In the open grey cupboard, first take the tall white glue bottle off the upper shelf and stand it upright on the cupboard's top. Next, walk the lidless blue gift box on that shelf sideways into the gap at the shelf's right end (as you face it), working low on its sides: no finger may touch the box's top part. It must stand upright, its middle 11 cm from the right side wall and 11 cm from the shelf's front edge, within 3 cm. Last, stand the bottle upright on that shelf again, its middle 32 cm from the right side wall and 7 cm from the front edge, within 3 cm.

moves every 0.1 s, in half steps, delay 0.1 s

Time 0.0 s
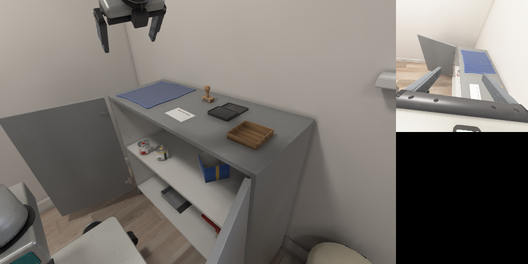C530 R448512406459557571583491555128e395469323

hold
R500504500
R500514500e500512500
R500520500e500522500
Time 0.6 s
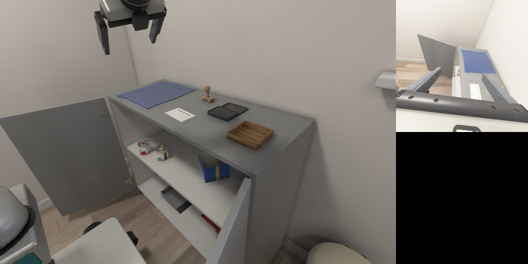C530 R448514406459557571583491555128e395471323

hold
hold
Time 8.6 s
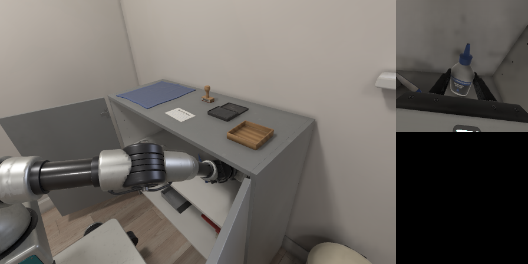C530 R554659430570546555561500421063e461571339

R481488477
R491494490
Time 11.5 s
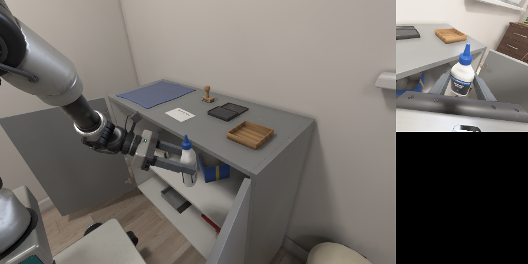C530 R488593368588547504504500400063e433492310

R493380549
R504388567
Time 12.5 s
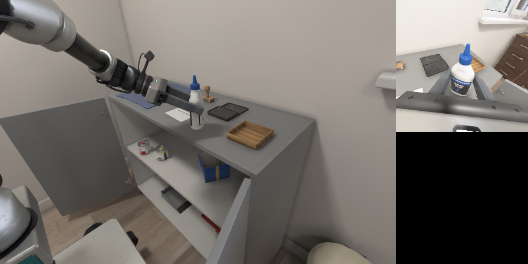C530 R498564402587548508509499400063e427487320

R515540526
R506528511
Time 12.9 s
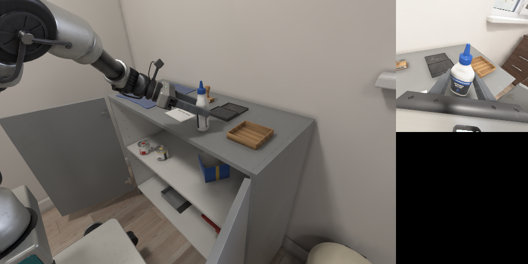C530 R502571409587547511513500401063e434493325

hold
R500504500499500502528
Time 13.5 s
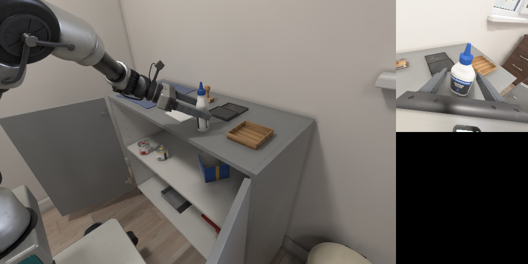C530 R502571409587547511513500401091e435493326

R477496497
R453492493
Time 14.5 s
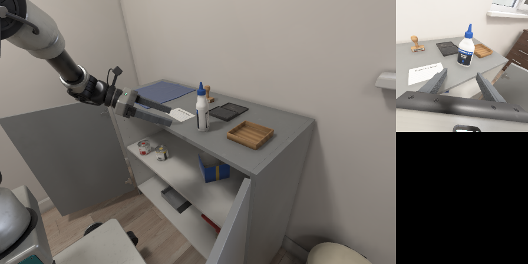C530 R467574406586549514515502401091e424485328

R405584514504492506500e528538577
R420596525502492505500e539556594
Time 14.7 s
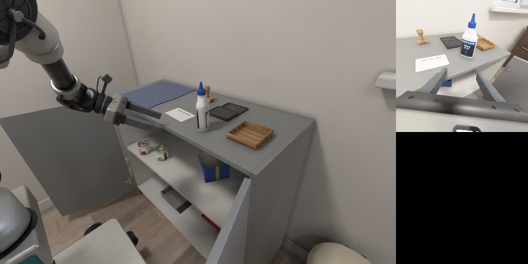C530 R458580407585550517517504402091e424487333

R439606537502492505500e545574605
R457612547503492503500e543588609
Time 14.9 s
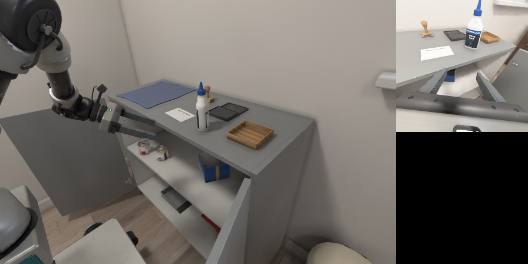C530 R451589409584551519520505402091e427491340

R475614555504492502500e538598605
R487612562504492502500e531602597
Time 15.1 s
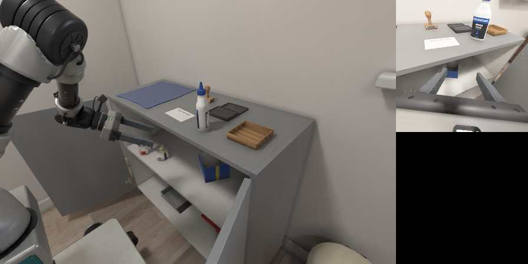C530 R447598413583551522522506403091e431498350

R500610567502494501500e524602588
R507608570502494501500e518600577
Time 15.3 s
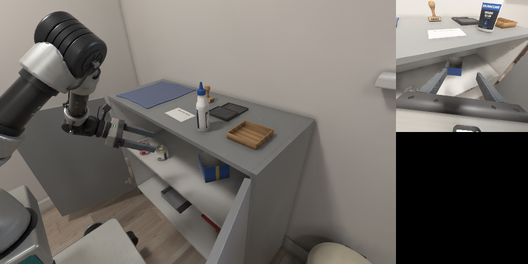C530 R446608419582551524524507403091e434507359

R517606572501494498500
R523602575501494498500
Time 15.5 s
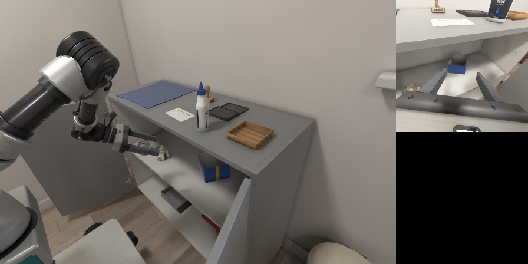C530 R447618425582551525525507403091e436516367

R530598578
R534596579498496499500
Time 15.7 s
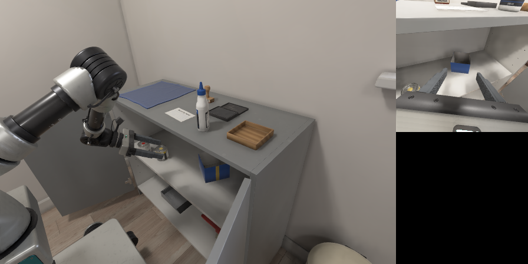C530 R449626431582550526526507404091e436524372

R538592581496496500500
R542590581496496500500
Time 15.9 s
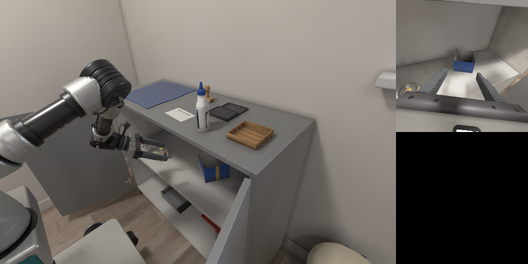C530 R451633437582550526527506404091e436532377

R548584583495498502500
R551582584494500504500
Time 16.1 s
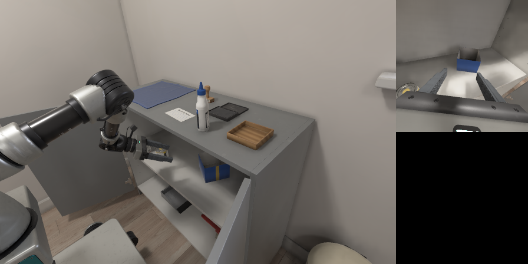C530 R456643445582551526528504404091e435540381

R557578587491500505500
R560574584491500505500
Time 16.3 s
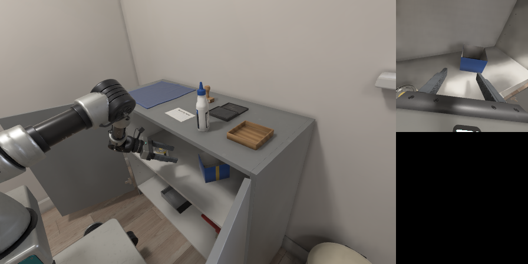C530 R460650453582552524527502404091e434547384

R562568580491500505500
R562562576491502505500
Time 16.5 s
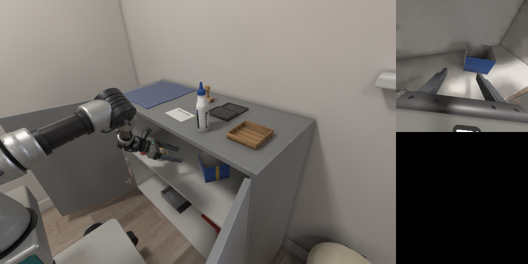C530 R465657460581553522527500404091e432554387

R554552564493502506500
R544540551496502505500
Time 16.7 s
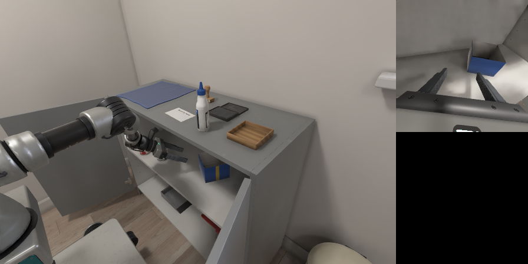C530 R471662466581555520526497403091e429561389

R528522531498500504500
hold
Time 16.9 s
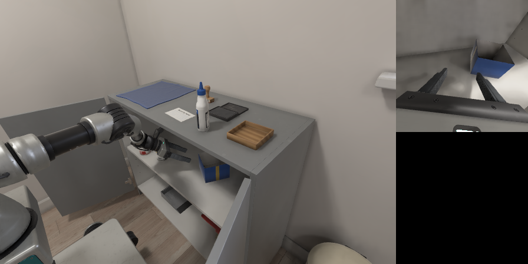C530 R473665469581556519525496403091e427567391

hold
hold
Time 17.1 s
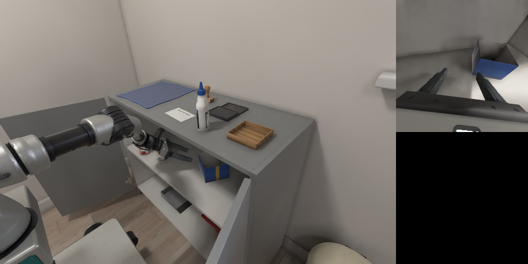C530 R475666471580557519525496403091e426569391

hold
hold
R518508503498502499460
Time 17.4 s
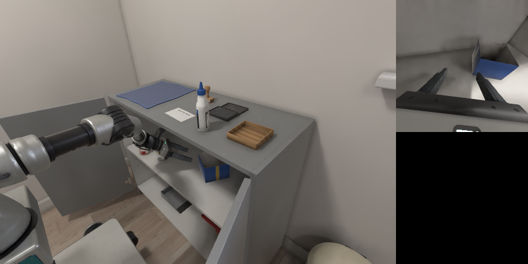C530 R475666471580557519526496403091e426569391

R539518505496504498460
R563530505494508500460
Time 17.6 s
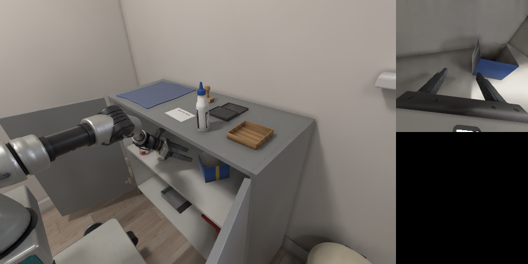C530 R476666471580557519525496403090e426569391

R578534500492510499460
R580538490491512501460
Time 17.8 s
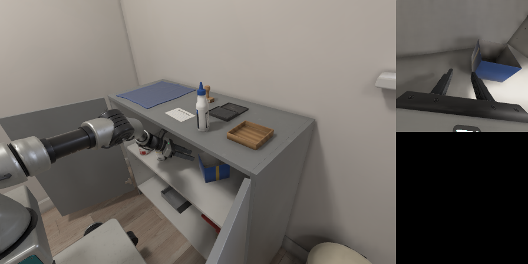C530 R481669472581557516523494403050e424574392

R575536482492512499471
R561528480494508500500
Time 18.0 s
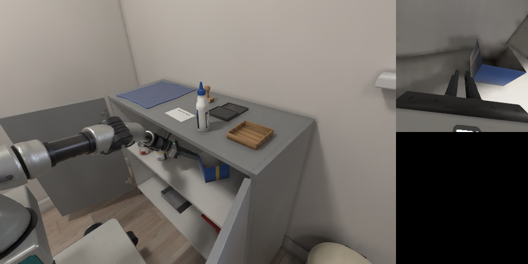C530 R488672471581557511520491402009e421581392

R547520485
R527510492
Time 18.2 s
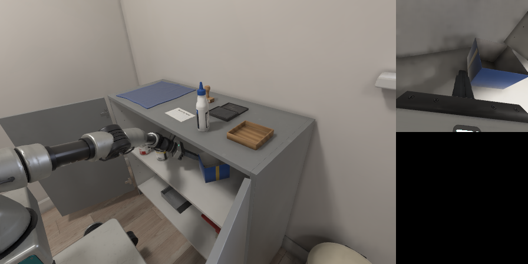C530 R492674470581557508517489402000e418588392

R512504496
hold
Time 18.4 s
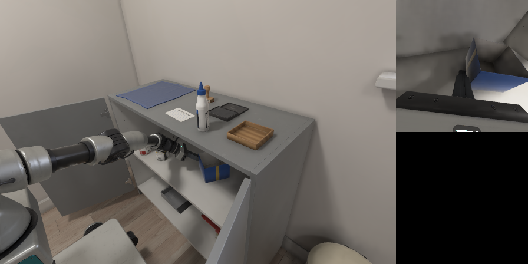C530 R497676469582558506516488402000e416591391

R503500499
hold
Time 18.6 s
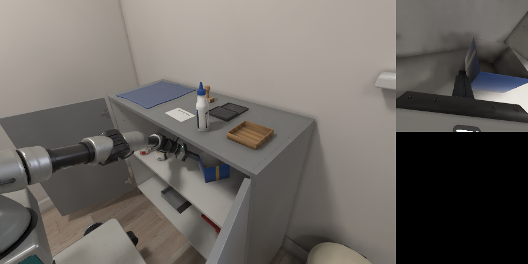C530 R497676468582557507516489402000e417591391

hold
R509500495
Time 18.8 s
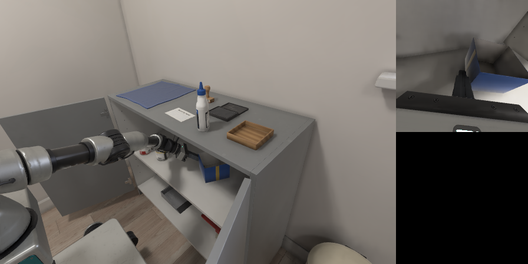C530 R497676468582557507516489402000e417591391

R518500488500498500500
R530498476500494500500
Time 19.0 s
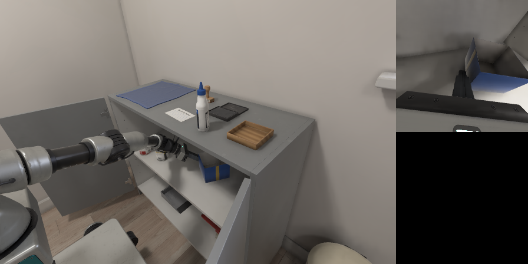C530 R498676468582557507516489402000e417591391

R534498465500490500500
R547498455500490500500
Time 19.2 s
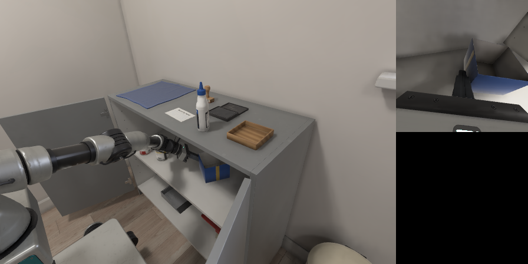C530 R500676467582557508517488402000e420589390

R554500449500492500500
R556502439
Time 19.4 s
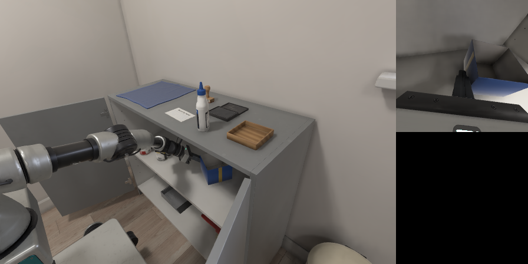C530 R503676463581557511521488403000e427583387

R551500430
R541500428500498500500
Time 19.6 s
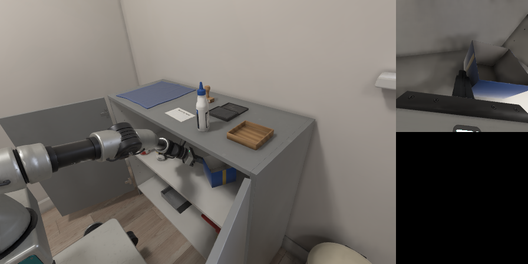C530 R508676458581557512522488403000e433581383

R530500433
R520500441499498502500
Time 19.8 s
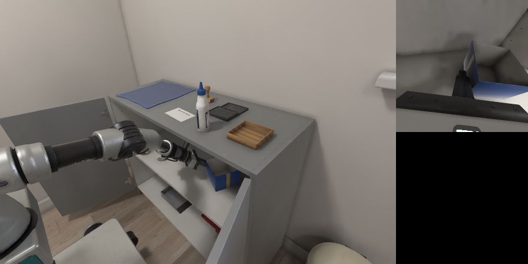C530 R512676452581557512523489403000e438577380

R516500452499498502500
R511500470
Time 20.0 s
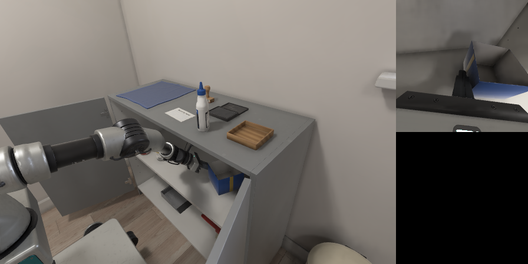C530 R514676447581557513524489403000e442574376

hold
hold
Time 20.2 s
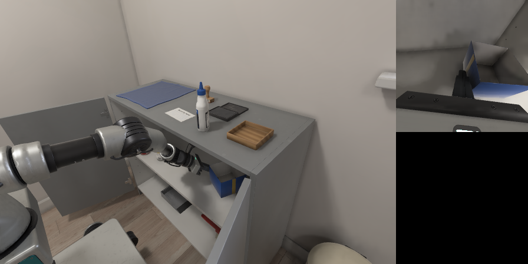C530 R515676443581557513524488404000e444572374

R500500500
hold
R501500503501500498500
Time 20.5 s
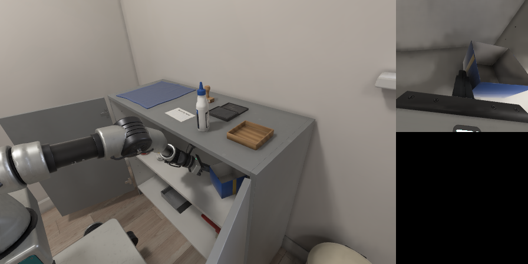C530 R516676443581558513524488404000e444572374

R507500509502498494500
R515500517504496486500
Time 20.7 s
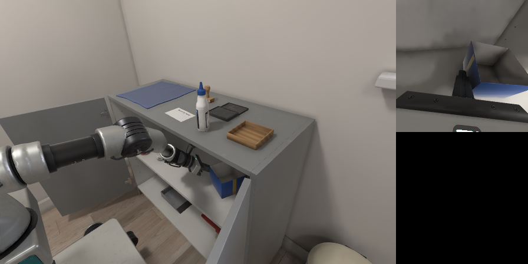C530 R516676443581557514524489404000e444572374

R532500522504492476500
R546498519505492467500
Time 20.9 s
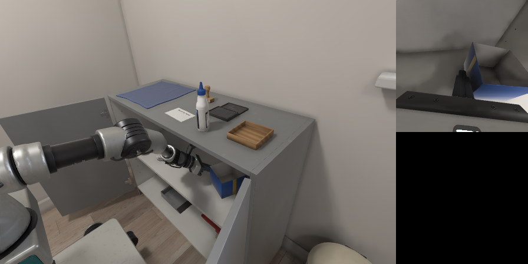C530 R517676445583554515525489404000e443573374

R544498503505494472500
R532498485504500484500
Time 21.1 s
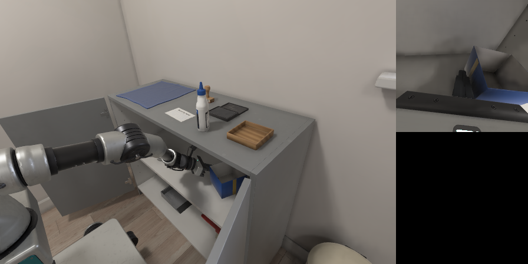C530 R521676446587545518526487404000e441578376

R526498463502508494500
R529500447501514498500
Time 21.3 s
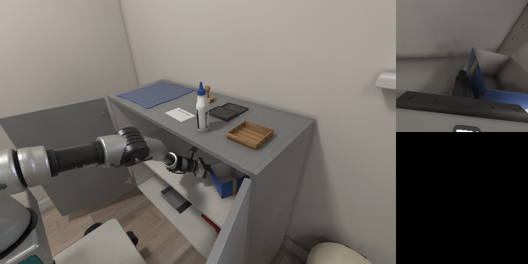C530 R524676445589541519526487404000e440582376

R535500432500522500500
R538500419500524500500
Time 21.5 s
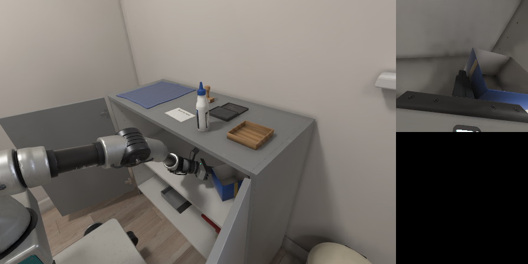C530 R527676440590541515521488403000e441582375

R535500411500522500500
R529500404500516500500
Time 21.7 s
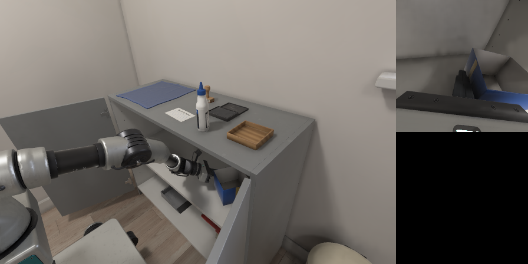C530 R530676433591541508514488402000e442582373

R522500407
R515500413500502500500
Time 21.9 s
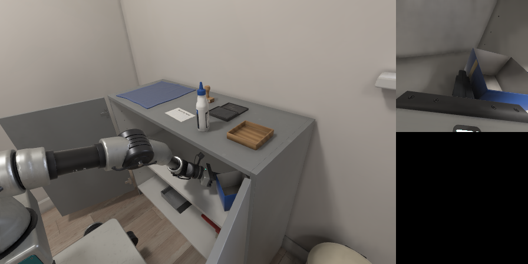C530 R532676425591541504510488401000e445580370

R511500427500498500500
R508500440500496500500
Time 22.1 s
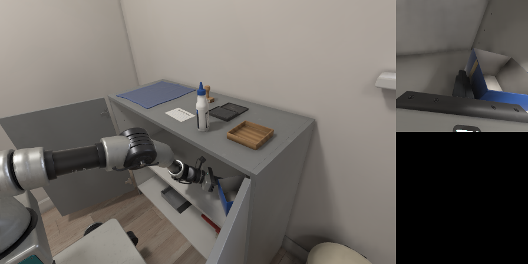C530 R534676417591541504509488401000e449577366

R508500456
R503500471
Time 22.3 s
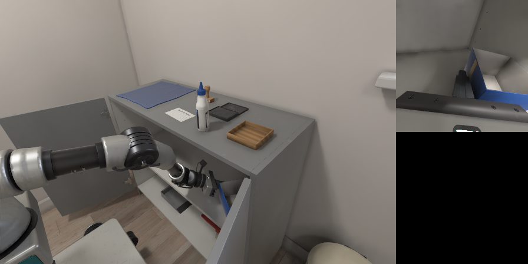C530 R534676413591541505510488401000e451575363

R499498491
R489496511
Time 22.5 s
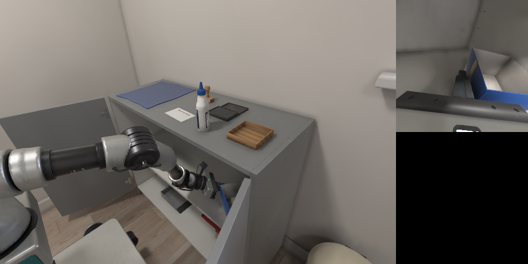C530 R535676410591541505511488401000e453573361

R478490527
R464484535499498502500
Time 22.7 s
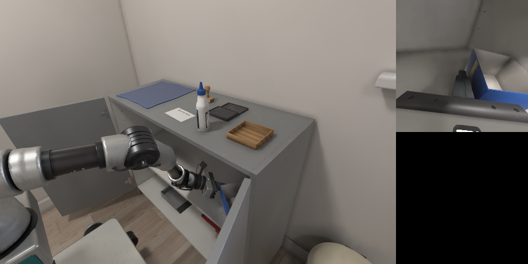C530 R534676410591541505511488401000e452573361

R447472534499496502500
R430462527499496502500
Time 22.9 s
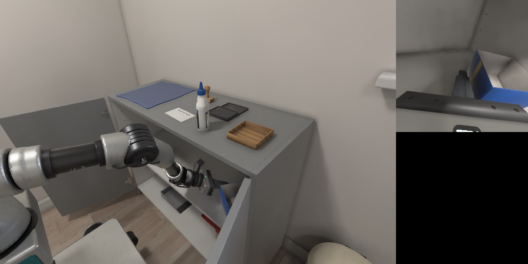C530 R530674414591541506512488401000e452572363

R422454521499496502500
R421454517499496502500
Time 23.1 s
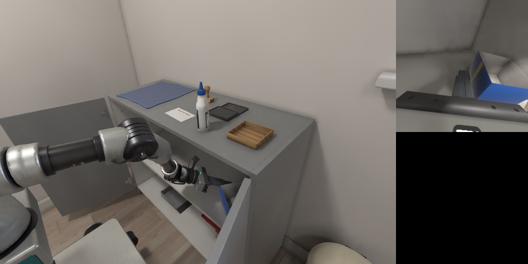C530 R526671416591541507513488402000e452568364

R430458512499496502500
R442466508500496500500
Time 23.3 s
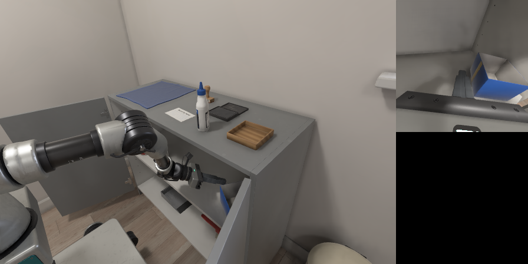C530 R517666418590542508515488402000e451563365

R465478505
hold
